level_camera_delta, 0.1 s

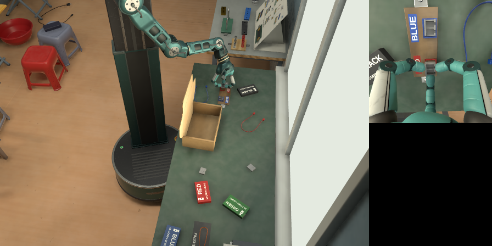R 188 1353 1400, -3 99 -12, -76 5 65, 20, tips 0 -21 137, 17 10 137, -13 7 136. Base. Camera 2180, -1 76 64, 100 2 0

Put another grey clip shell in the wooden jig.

R499503501501500500485t500506496i493492494m500496499
